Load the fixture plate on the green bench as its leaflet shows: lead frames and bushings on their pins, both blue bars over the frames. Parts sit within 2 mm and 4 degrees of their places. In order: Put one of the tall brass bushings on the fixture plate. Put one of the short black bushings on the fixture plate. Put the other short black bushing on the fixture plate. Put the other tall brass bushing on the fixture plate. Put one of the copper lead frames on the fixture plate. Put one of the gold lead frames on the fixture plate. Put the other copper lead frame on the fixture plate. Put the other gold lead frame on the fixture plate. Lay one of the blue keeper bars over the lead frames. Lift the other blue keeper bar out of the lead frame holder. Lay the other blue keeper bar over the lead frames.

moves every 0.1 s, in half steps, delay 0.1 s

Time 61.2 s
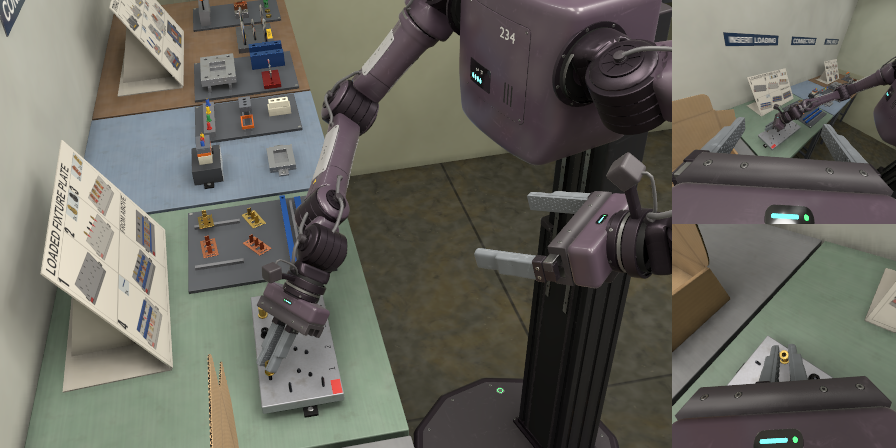C537 R452736465453571447425500567012e491682582 L537637422425529560562497578110e648603444

R500504504502500500500
R500506504
R502506504
R502508502
R500508502
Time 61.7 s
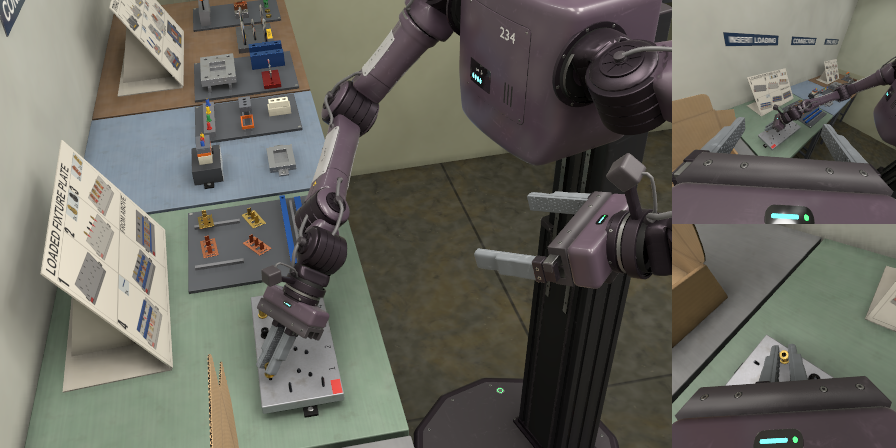C537 R452738465453571448426499567012e491682581 L537637422425529560562497578110e648603444

R502508502
R502506502
R502508502
R502508502
hold
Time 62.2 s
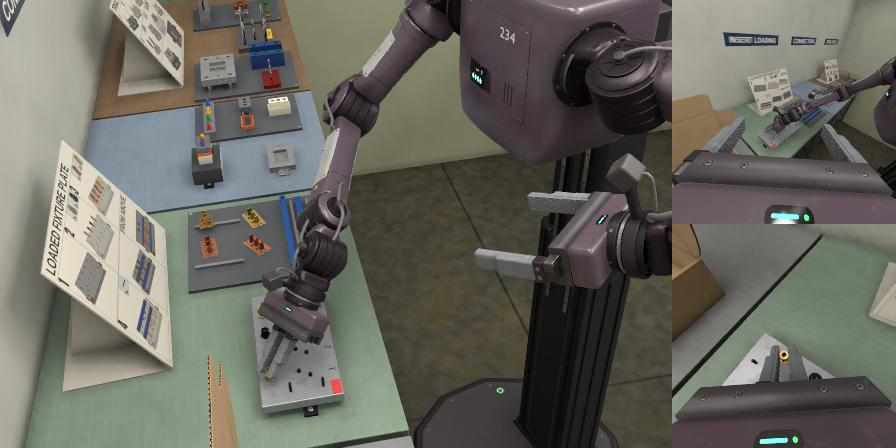C537 R452741465453571448426499567012e492682581 L537637422425529560562497578110e648603444

hold
R502502502500500500511
hold
hold
hold
hold
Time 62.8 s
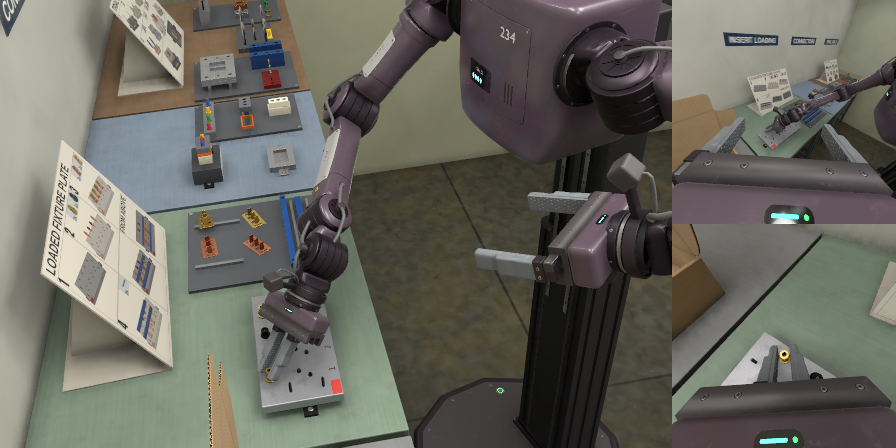C537 R452741465452571448426499567022e492682581 L537637422425529560562497578110e648603444

hold
R502484504
R500462508
R497448522500510500500e501502516
R491450546500524500500e506506526
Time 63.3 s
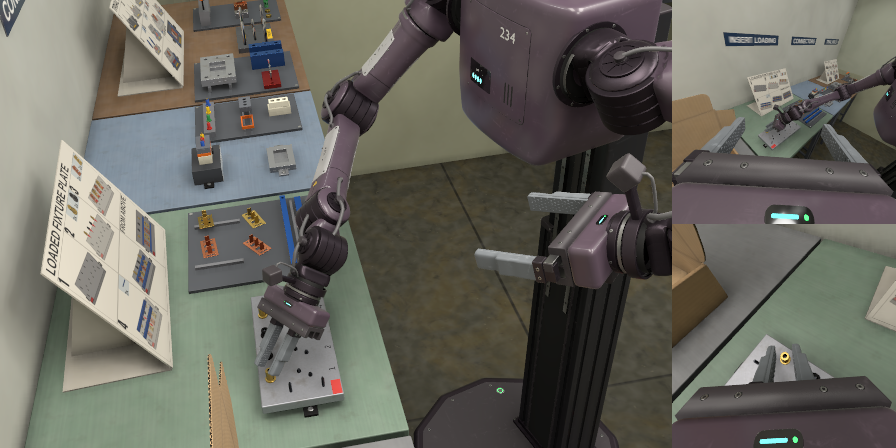C537 R452736465452571448427499568023e491682582 L537637422425529560562497578110e648603444

R490462564500532498505
R488476573500534498500
R487490577500536500500
R487498577500538500500
R489500578500538500500
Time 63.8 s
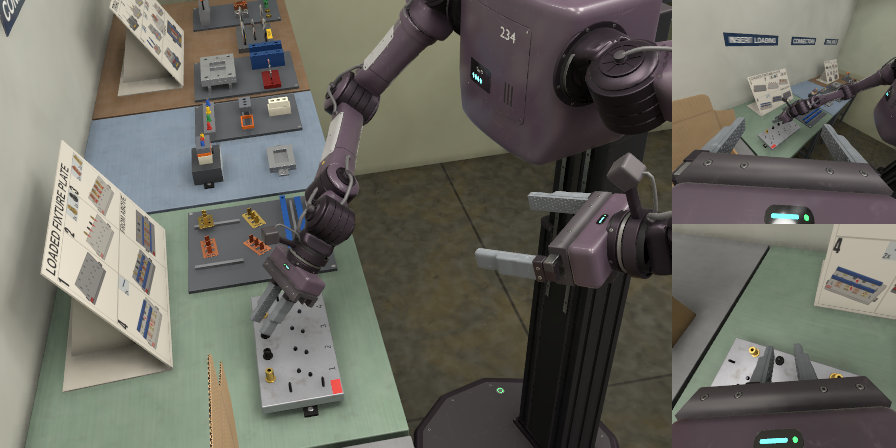C537 R449729483439571465451500587028e492683592 L537637423425529560562497578110e648603444

R489500580500536500500
R489498582500536500500
R489500582500538498500
R491500580500536498500
R491500580500536500500
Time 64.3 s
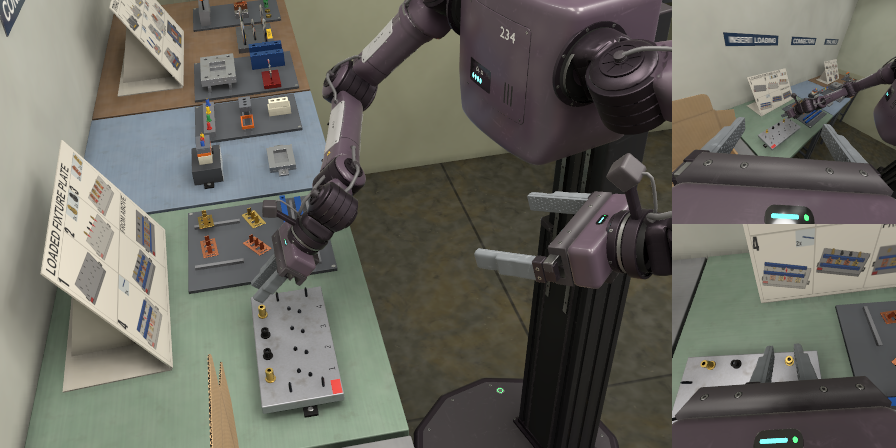C537 R445729505432572488484501599028e491680601 L537637422425529560562497578110e648603444

R491500580500538500500
R491498578500536500500
R491498580502536500500
R491498580502536498500
R493500580500538498500
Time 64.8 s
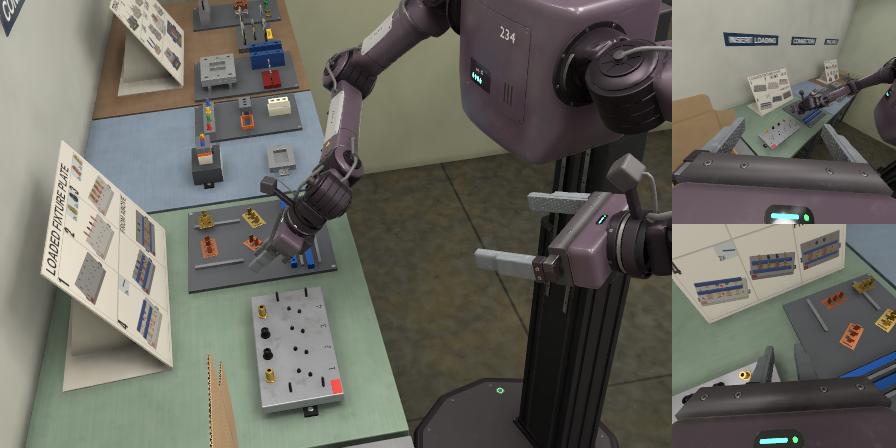C537 R443729527432572513519501598028e492678608 L537637422425529560562497578110e648603444

R495500580500538500500
R493500580500536500500e505494518
R493500578500536498500
R495506578500536498500
R498514576502536500500
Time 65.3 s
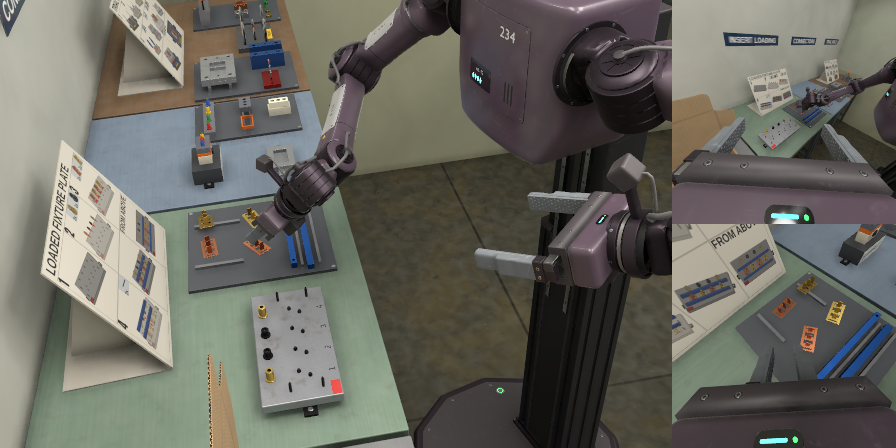C537 R441729548442574535552500586028e494677614 L537637422425529560562497578110e648603444

R498524564502534500500
R499536544500530500500
R500540526500522500500
R501532510500512500500
R502520502
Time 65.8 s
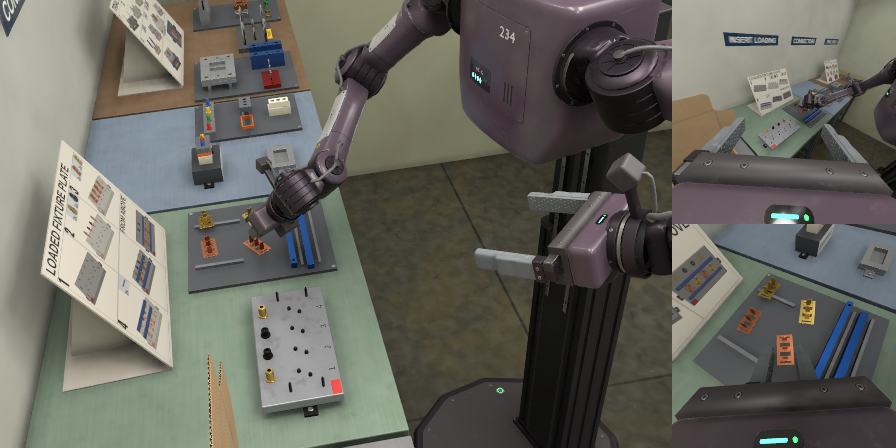C537 R440738561454573549573500569028e497679615 L537637422425529560562497578110e648603444

R502508502500502500500
hold
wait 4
R500500504
hold
hold
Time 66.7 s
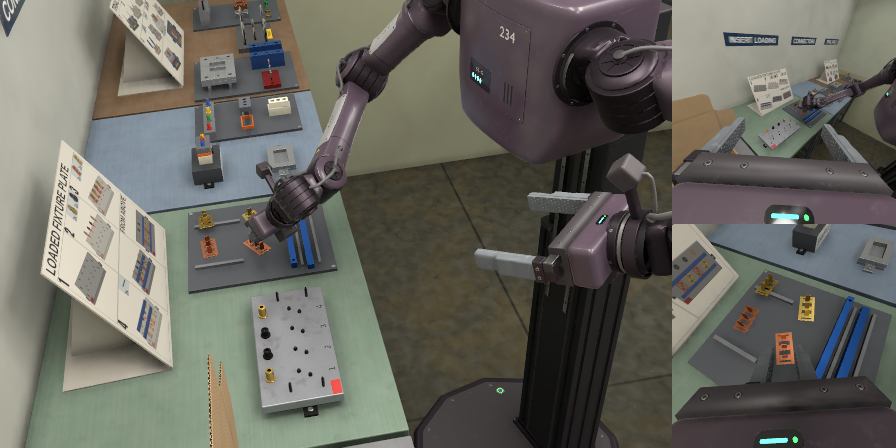C537 R440740560454573550574500568028e498680614 L537637422425529560562497578110e648603444

hold
R495512510
R487526517
R485530519
R487526517502500502500
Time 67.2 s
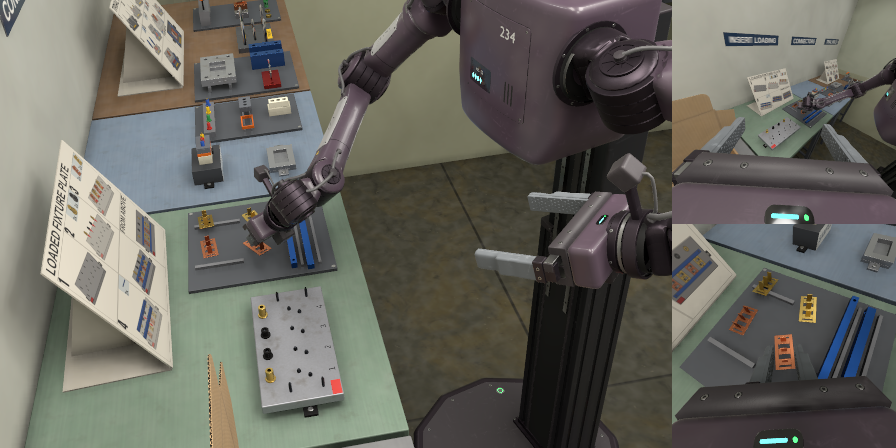C537 R438744563454573550574500567028e499681614 L537637422425529560562497578110e648603444

R491518514
R494510508
R498504504
R502502504
hold
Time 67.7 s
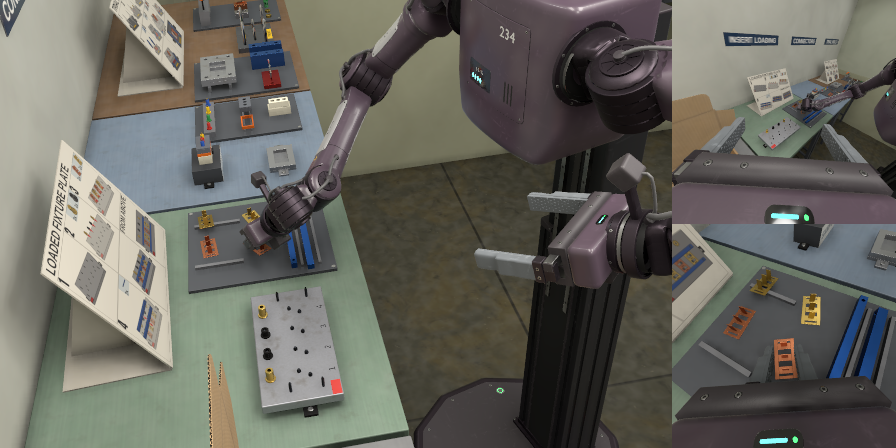C537 R436748565454573551574499567028e500682613 L537637422425529560562497578110e648603444

R502500502500500500472
hold
R500498502
hold
hold
hold
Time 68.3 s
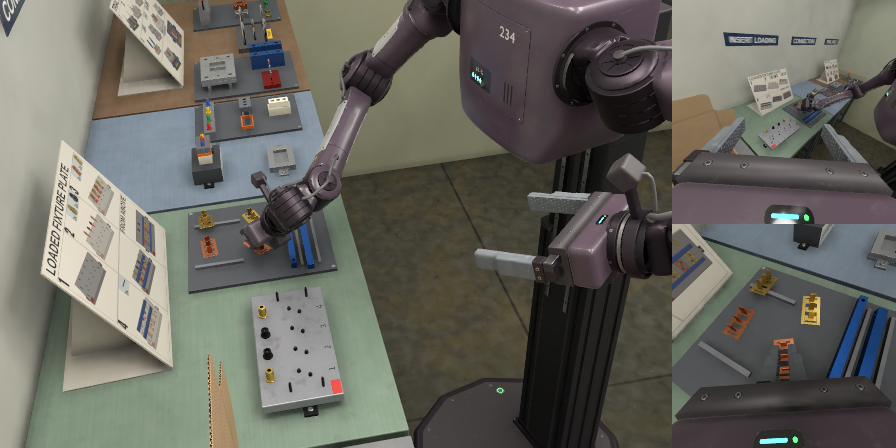C537 R436748565454573551574499568009e500682613 L537637422425529560562497578110e648603444

hold
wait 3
R502476502
R502450496498496500500
R507432476498488500500
R515430449500480500500
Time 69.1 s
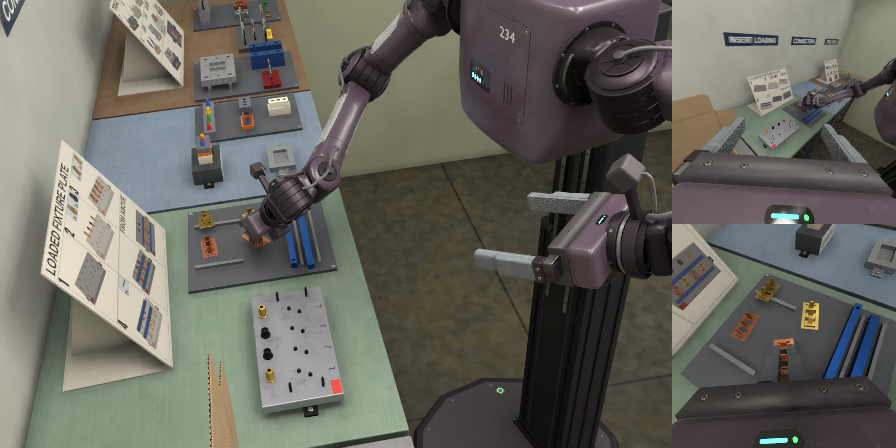C537 R437740564453573549572500569009e499681615 L536637422425529560562497578110e648603444

R523448423502474500500
R530470406500472500500e468494460
R532486398500470500500
R530496396500470500500
R532500396498472500500
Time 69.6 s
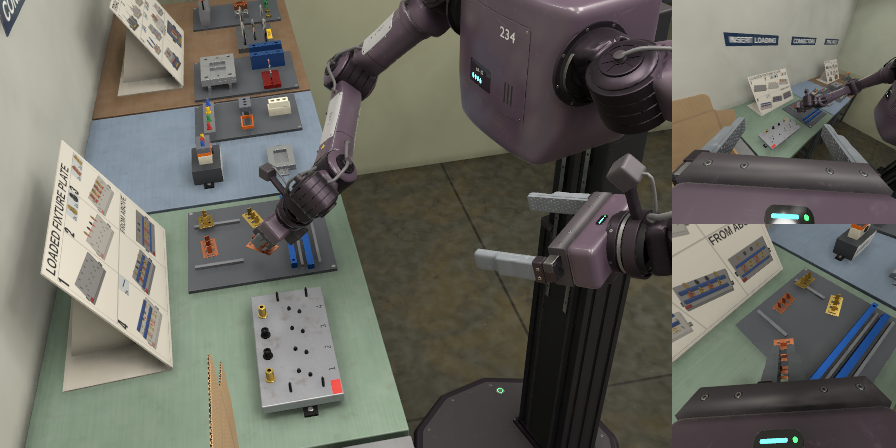C537 R444731539441572536552499586009e492678609 L537637422425529560562497578110e648603444

R534498398498470498500
R534498398500470498500
R534500396498470500500
R534500396498470500500
R534498398498470500500
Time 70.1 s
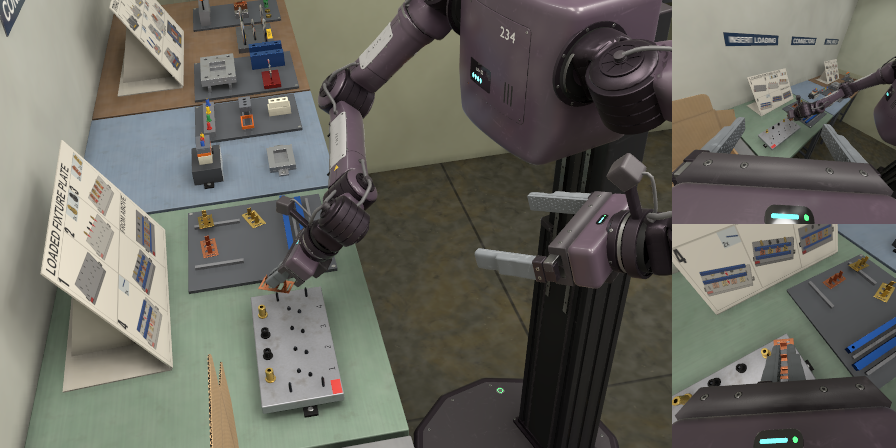C537 R453731510434573518526499597009e489680591 L537637422425529560562497578110e648603444

R534498398498470500500
R534500396500470500500
R534504396500472500500
R534508402498472498500
R529520418498474498500
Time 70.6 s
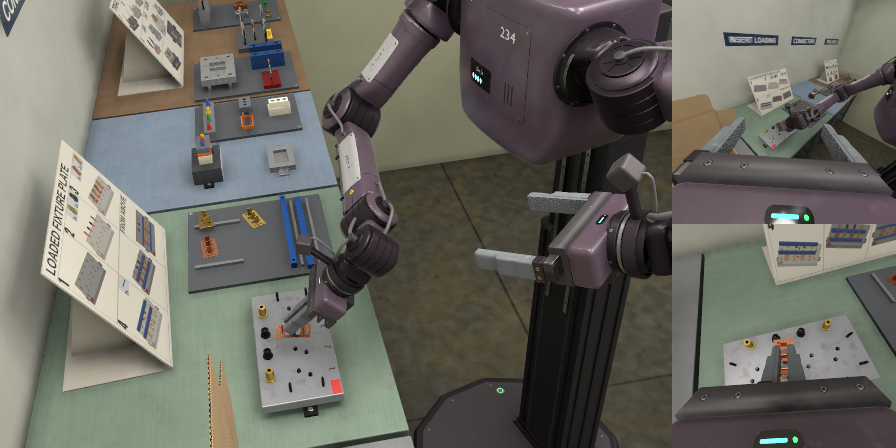C537 R462731480432573500499499600009e492681572 L537637422425529560562497578110e648603444

R522532439498478500500
R512534469498486500500
R504526494498494500500
R502514504
hold
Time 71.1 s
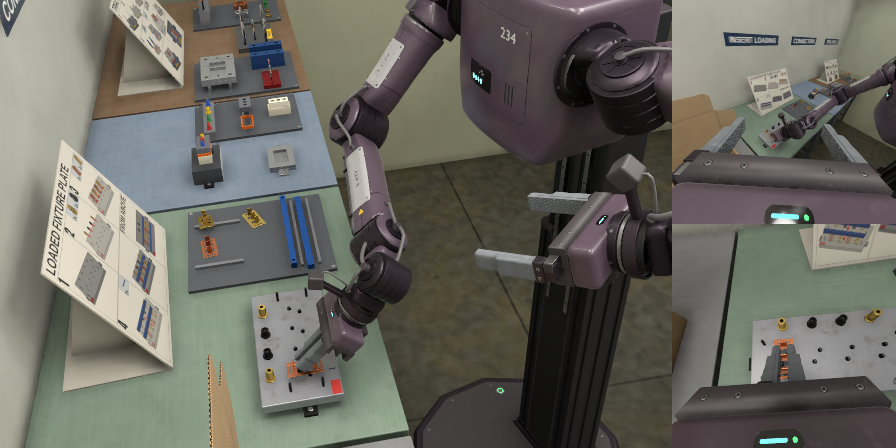C537 R466739468433573490484500599009e495681563 L537637422425529560562497578110e648603444

hold
hold
R500500504
R500504504e508506496
R500506504
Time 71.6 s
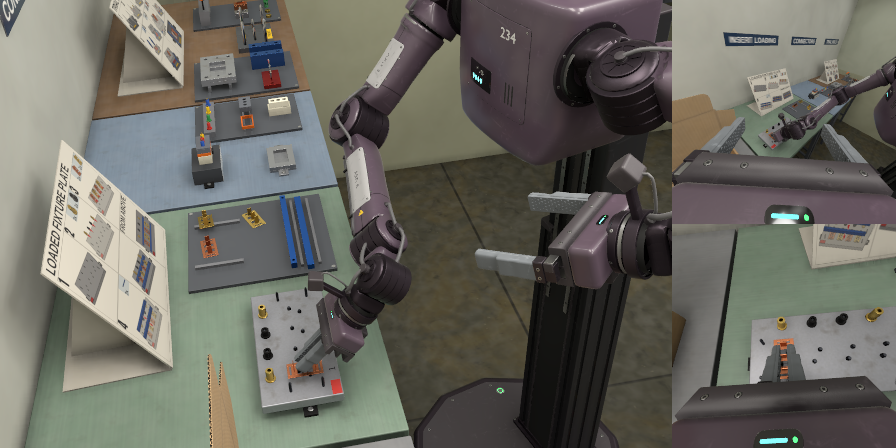C537 R465740468433573490485500599009e495681563 L537637422425529560562497578110e648603444

R500508502
R500508502
R502508502
R502508504
hold
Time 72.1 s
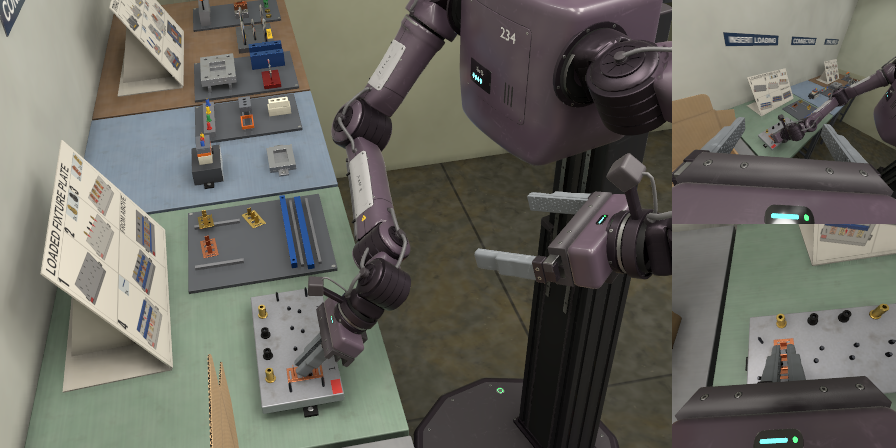C537 R465742468433573490485500599009e496682563 L537637422425529560562497578110e648603444

hold
hold
R500498502500500500500
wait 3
R502498504500500500511
hold
hold
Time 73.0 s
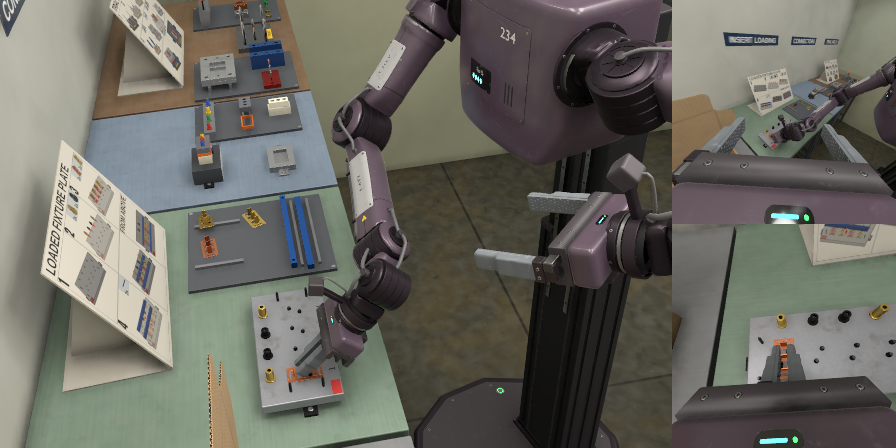C537 R465742468432573490485500599008e496682563 L537637422425529560562497578110e648603444

hold
hold
R500484504
R500464506500500498500
R494448528500508498500
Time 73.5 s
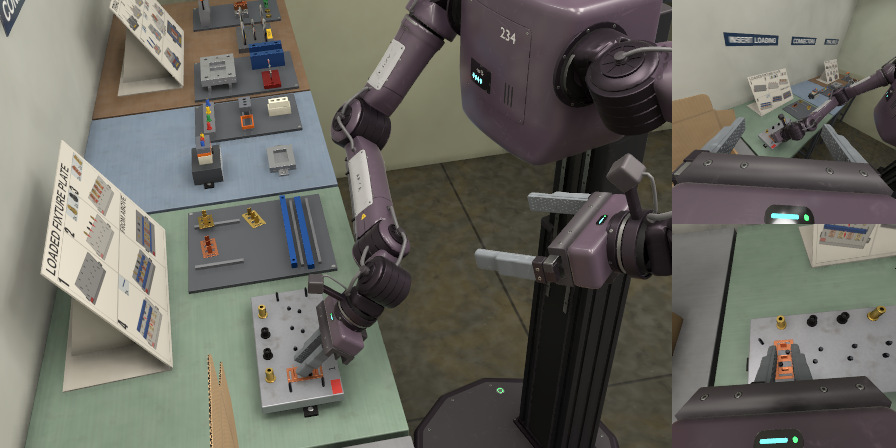C537 R465740469433573490484500599019e496682563 L537637422425529560562497578110e648603444

R487442557500518500508
R477456583500524500500
R472478599500528500500
R472494607500530500500
R472498609502530502500
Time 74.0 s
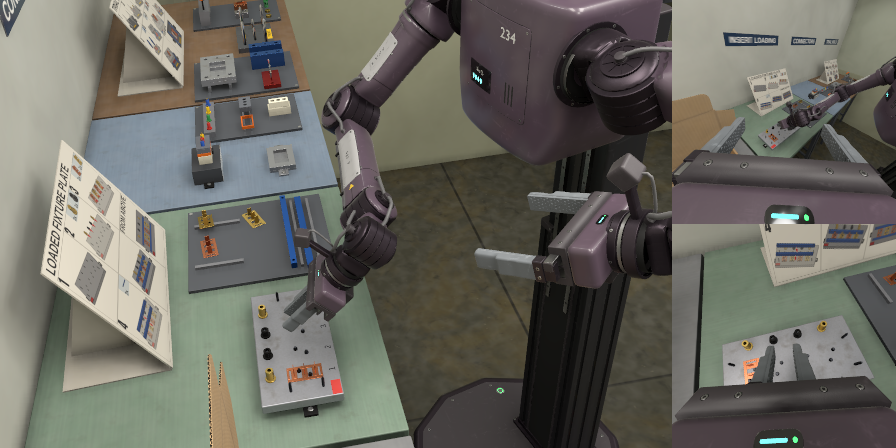C537 R460729488433574503504500600028e491682575 L537637423425529560562497578110e648603444

R472500607502530502500
R474500607500530500500
R474500607500530500500
R474498607500530500500e501490556
R474498605500530500500
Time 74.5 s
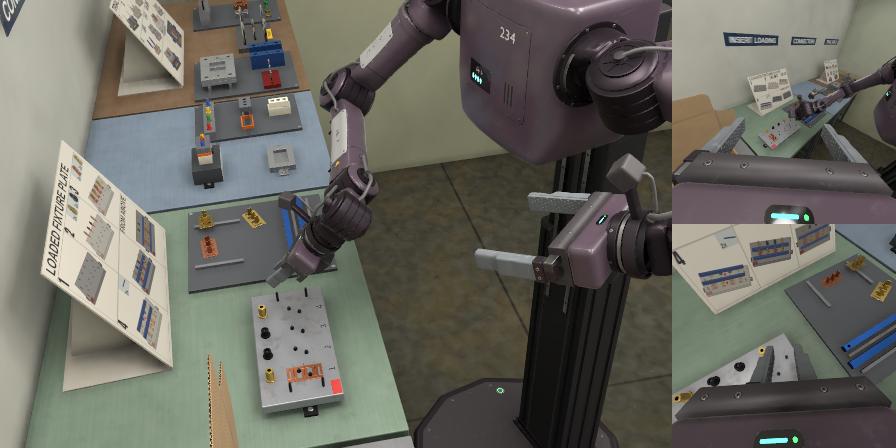C537 R452729517436574521532500595027e490681593 L537637422425529560562497578110e648603444

R474500605502530500500
R474500605502528500500
R474500605500528500500
R476498605500530500500
R476498607502530500500
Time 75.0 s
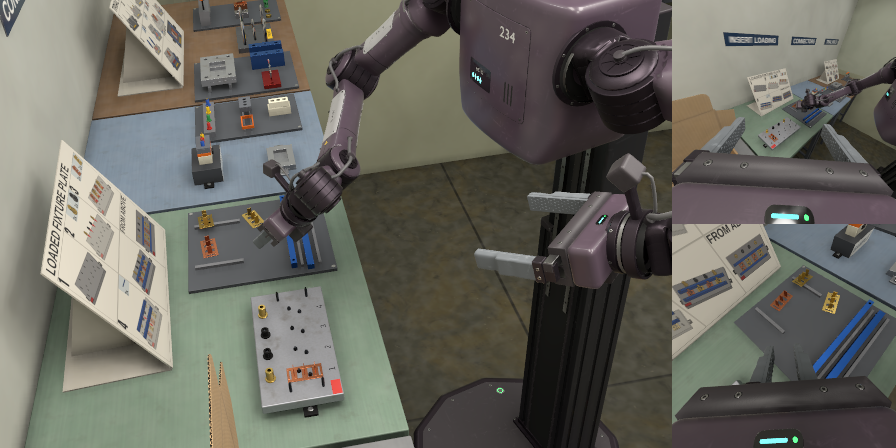C537 R445729545445574538557500582027e493678610 L537637422425529560562497578110e648603444

R476500605500528500500
R476500605500528500500e518492539
R476504603502530502500e516492533
R476510599502530502500e523500525
R481526581500526500500e523508511
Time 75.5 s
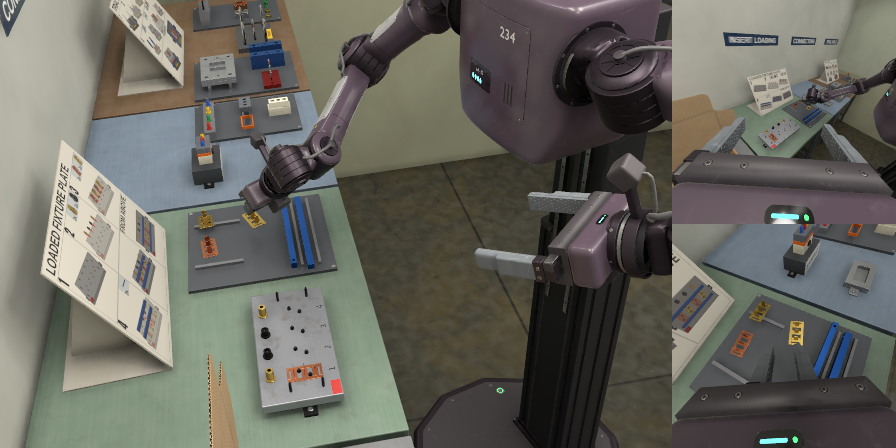C537 R437730574457573553577500563027e499676622 L537637423425529560562497578110e648603444

R489542555500520500500e516516495
R496544530500514500500
R501532510
R502516502
R502506502
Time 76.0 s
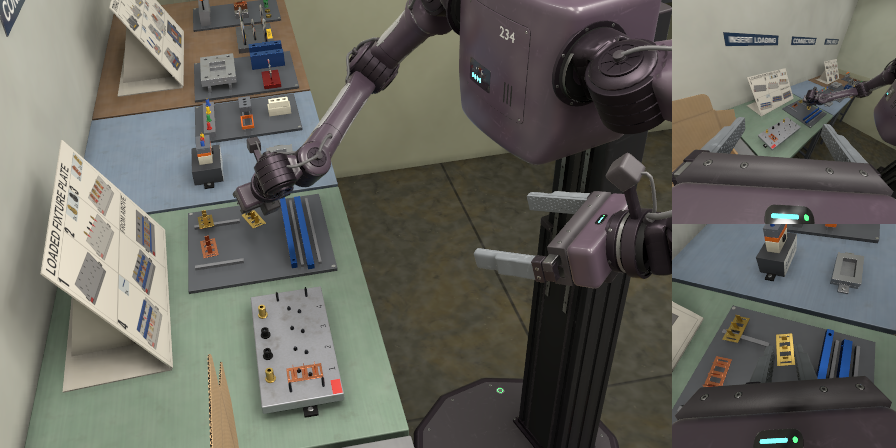C537 R435740584465574558585499552027e504680622 L536637422425529560562497578110e648603444

hold
hold
R497514510500502500500
R491526518
R491530519
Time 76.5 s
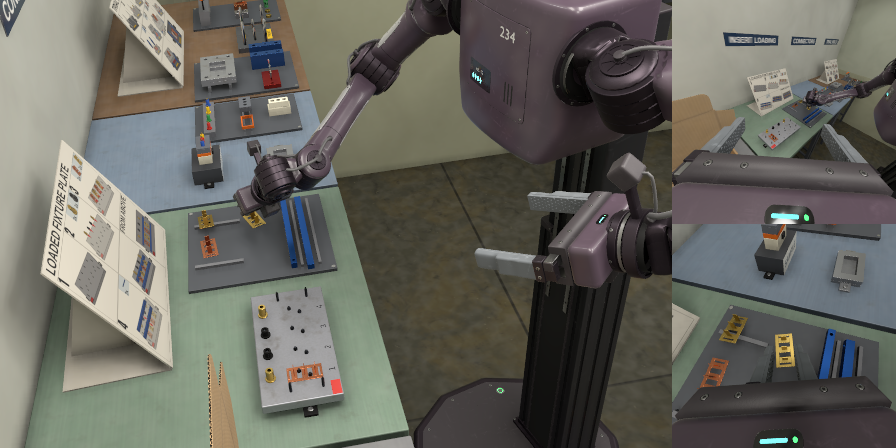C537 R435742585466574558586499551027e505680622 L537637423425529560562497578110e648603444

R491526518500500502500
R493520516
R497512510
hold
R500500502
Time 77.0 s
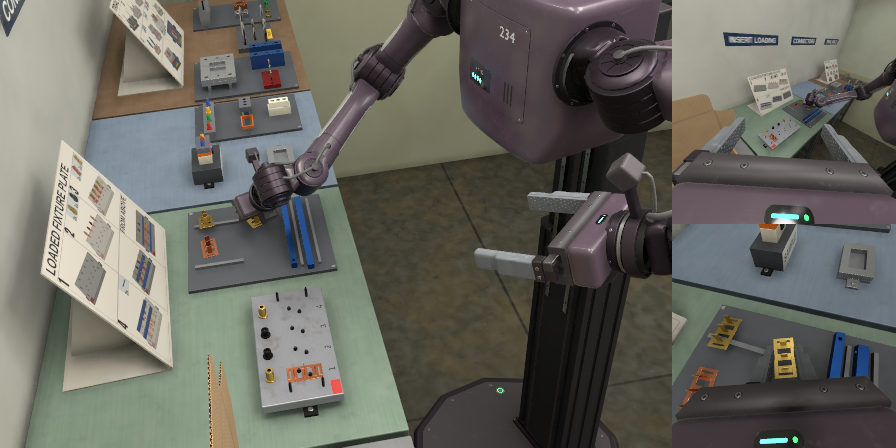C537 R433748589465573559586500551027e507683621 L537637423425529560562497578110e648603444

R500500502500500500472
hold
hold
hold
hold
hold
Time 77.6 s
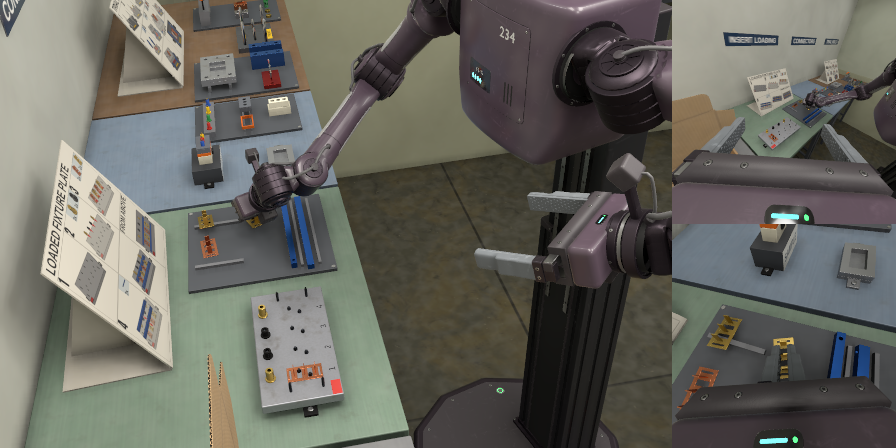C537 R432748589465573559586500551009e507683620 L537637423425529560562497578110e648603444

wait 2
R502474502
R502450496500496500500
R508434474500486500500
R515432449500478500500
R523448423500472500500
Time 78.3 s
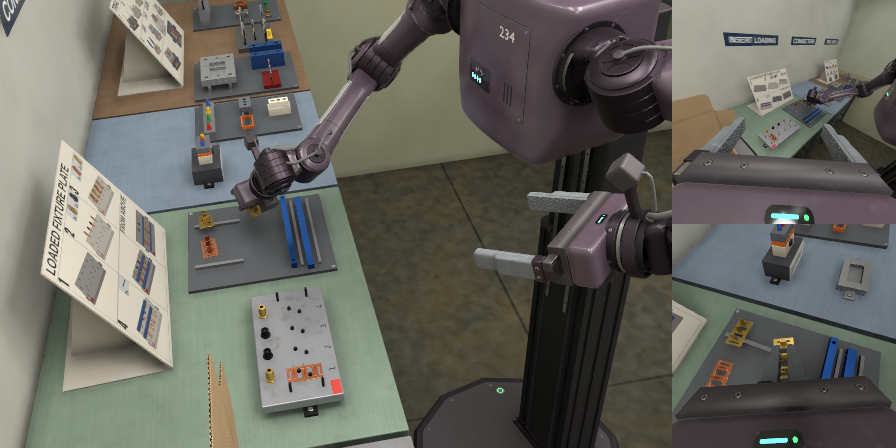C537 R433737585461573556582500558009e505679624 L536637423425529560562497578110e648603444

R526470405500470500500
R528488399500470500500
R530496398498468498500e468500462
R530500396498468498500e471504456
R530500396498468500500
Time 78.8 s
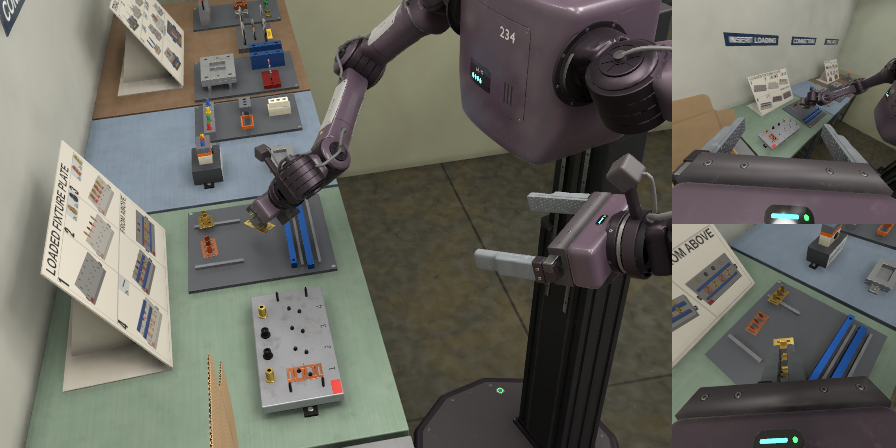C537 R441731558447573542561499579009e497676620 L536637422425529560562497578110e648603444

R532500398500468500500
R532498398500468500500
R532500396498468500500
R532500398498468500500
R532498398498468500500
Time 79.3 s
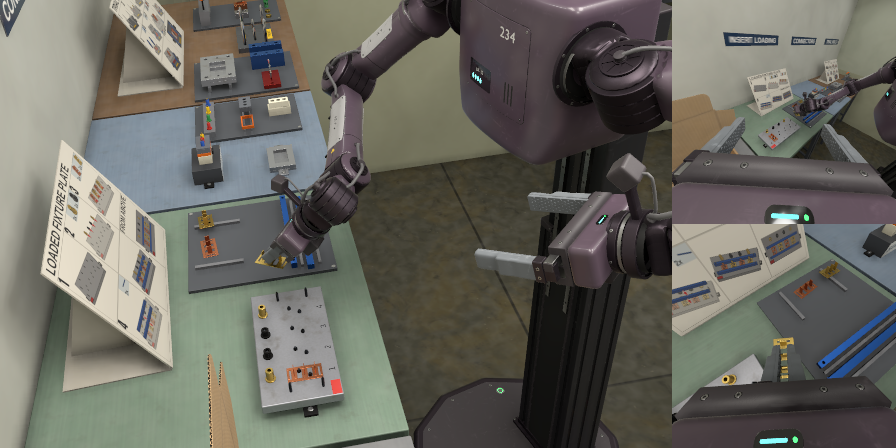C537 R449731528436573524535499594009e491678605 L537637422425529560562497578110e648603444

R532498398498468498500
R532500398500468498500
R534500398500468500500
R534502398498468500500
R532508402498470500500
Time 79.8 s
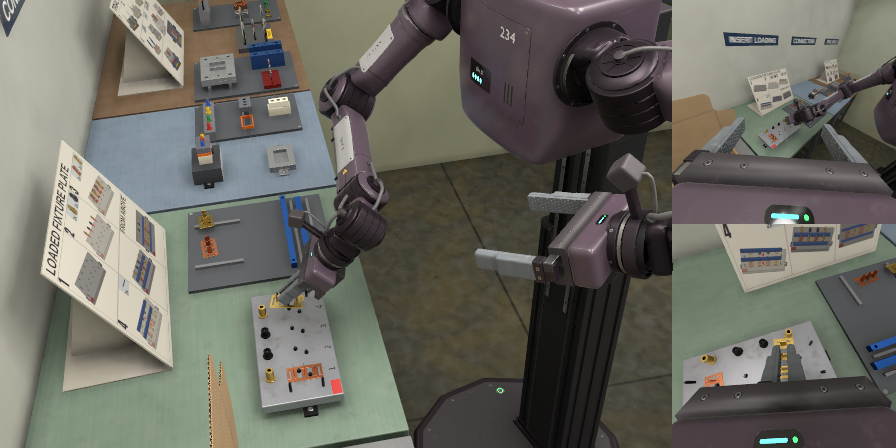C537 R458731499432574504505499600009e490681588 L537637422425529560562497578110e648603444

R527522417498474500500
R522532439498478500500
R512532471498484500500
R504526494
R500516504500498498500
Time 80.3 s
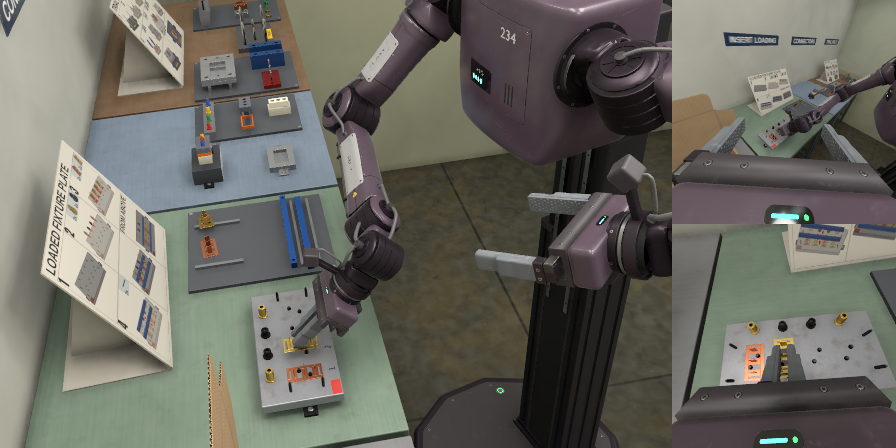C537 R464738481433574490485500599009e492682576 L537637422425529560562497578110e648603444

hold
hold
hold
R502500502
R502502502
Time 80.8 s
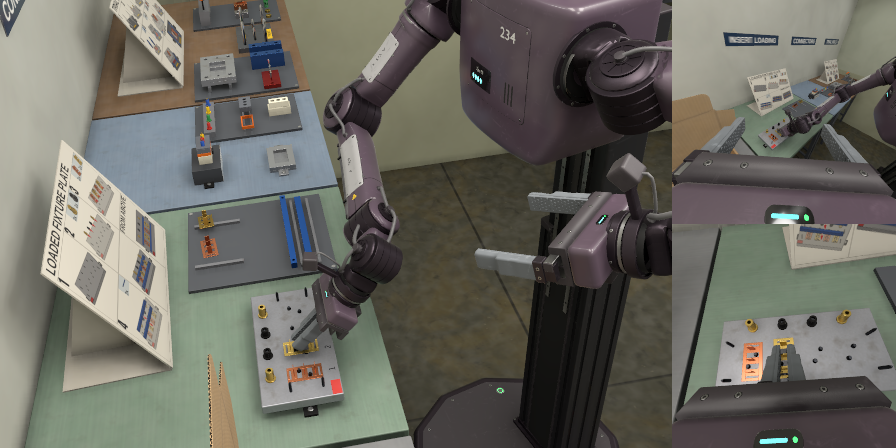C537 R463740481434574490485499599009e492682576 L537637422425529560562497578110e648603444

R500504502
R500506504
R502508504e506506496
R502510502e508506496
R502508502
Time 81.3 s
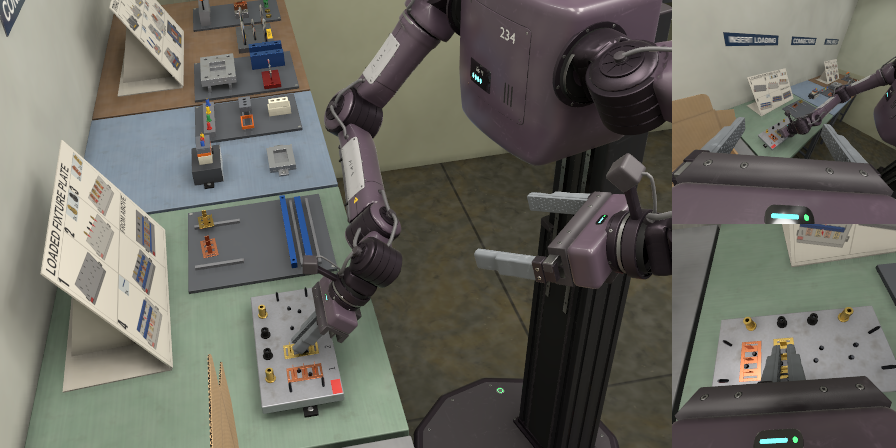C537 R463742481434574490485500599009e493683575 L537637422425529560562497578110e648603444

hold
R502502504500498500500
hold
hold
R502502504500500498511
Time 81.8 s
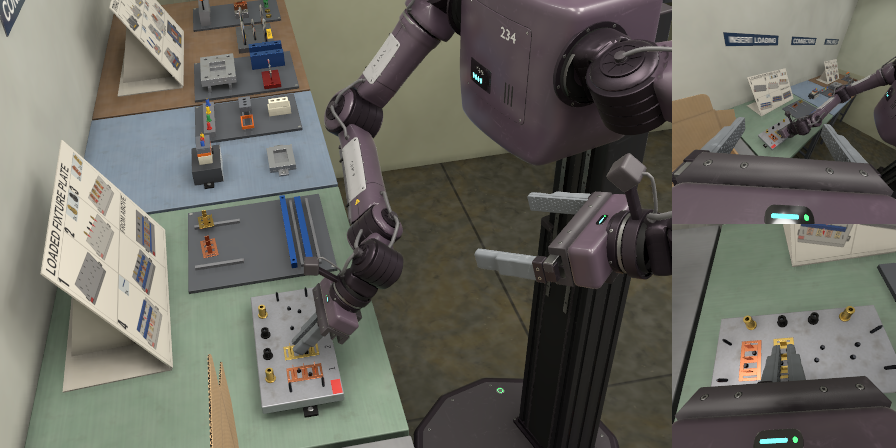C537 R463742481433574489484500599009e493683575 L537637422425529560562497578110e648603444

hold
R502502504500500500500
hold
hold
R500500502
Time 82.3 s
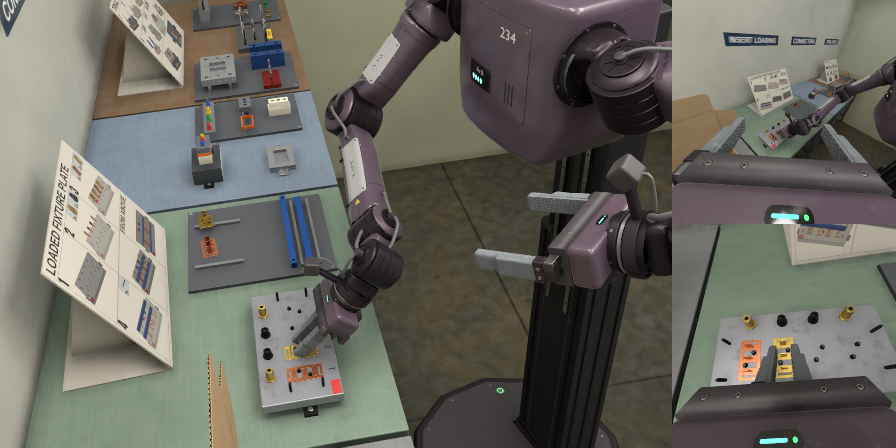C537 R463743481433574489484500599019e493683575 L537637422425529560562497578110e648603444

R500488504
R500466506
R489454519500508500500
R471456544500522500500
R460466562500530500508
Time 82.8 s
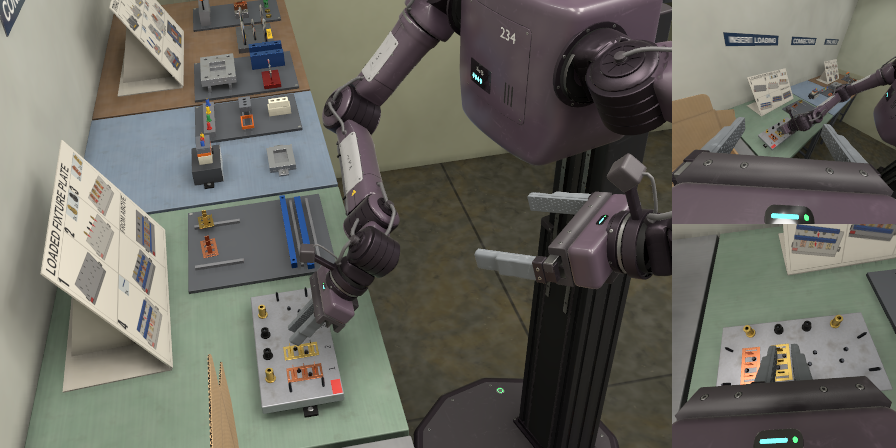C537 R461736484433574493489500599020e492682577 L537637422425529560562497578110e648603444

R456480570500534500500
R454490569500536502500
R454496569500536502500
R456496570500536502500
R458498572502536500500
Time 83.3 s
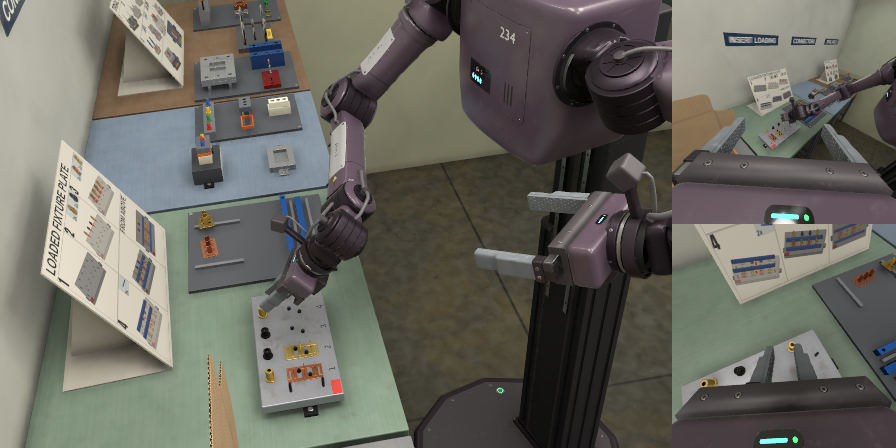C537 R449732502434574515522500598028e490682584 L537637422425529560562497578110e648603444

R458498570502534500500
R458500572500534502500
R458500570500536502500
R458498570500536500500
R458498570500534500500
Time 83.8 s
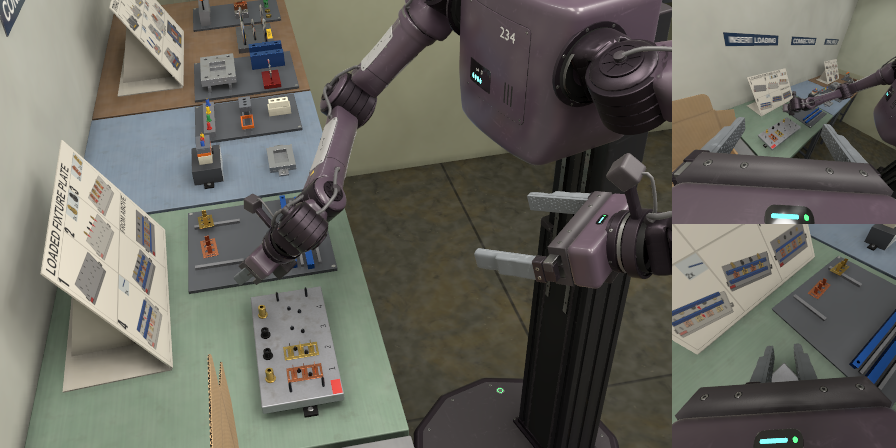C537 R437732521442573536553500585028e491682588 L537637423425529560562497578110e648603444

R458498570500534502500
R460498568502536502500
R460498568500536500500
R460500568500534500500
R462502568500534502500
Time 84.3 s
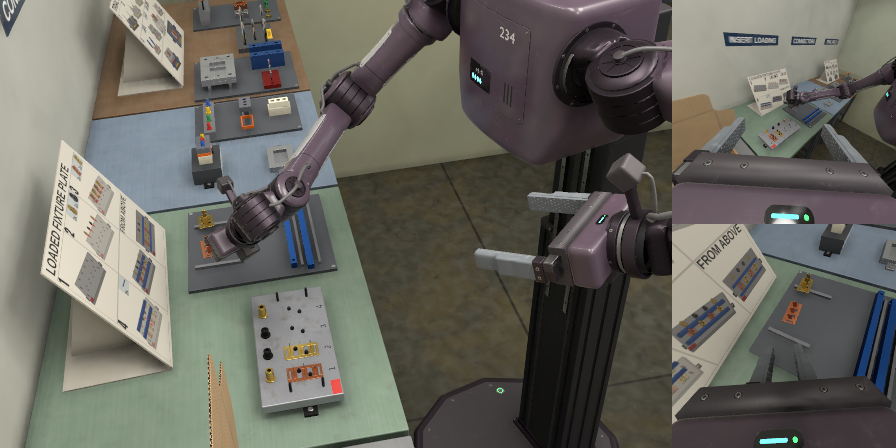C537 R425732540458573554578500562028e490681590 L537637422425529560562497578110e648603444

R462502566500534502500
R462506566500534500500
R465514558500532502500
R473524547500528502500
R484528529500520500500
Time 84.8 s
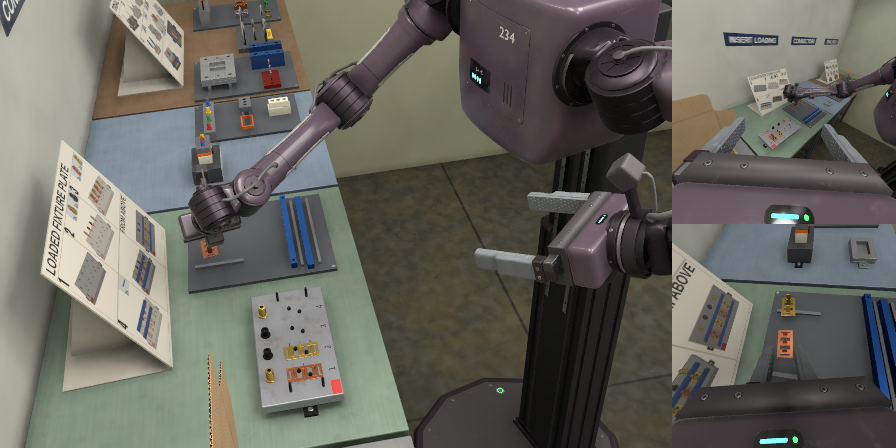C537 R414735557476572565594501534028e489680587 L537637423425529560562497578110e648603444

R495526514500510500500
R502518504500504502500e499498476
hold
R502500502
hold
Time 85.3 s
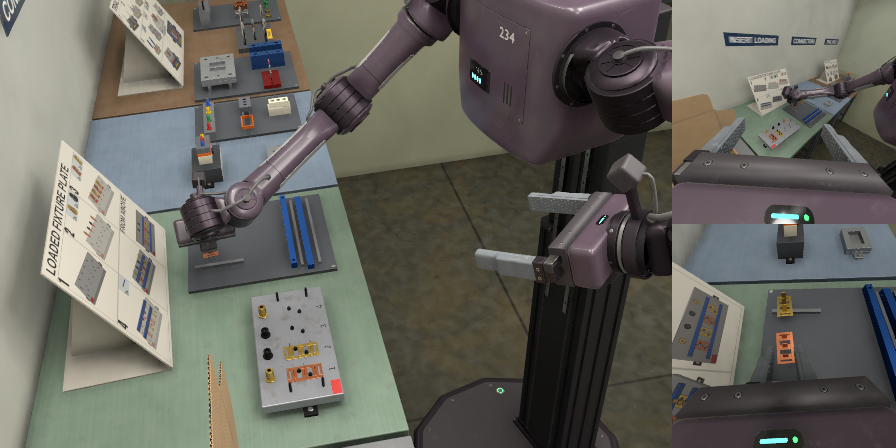C537 R413740559481572566596501527028e488679581 L537637422425529560562497578110e648603444

hold
hold
R499512514
R497526524502500498500
R496530526
R495524522
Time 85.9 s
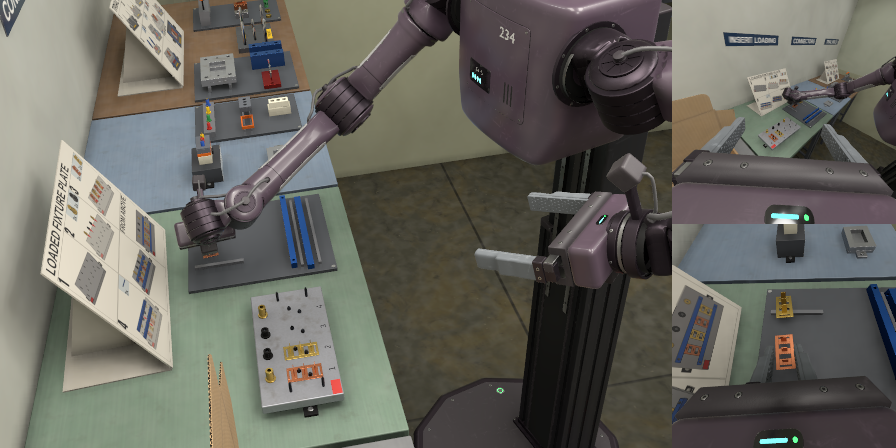C537 R412744562481572567596500527028e489680581 L537637422425529560562497578110e648603444

R497518518500498500500
R499512512
hold
hold
R502498502500500500472
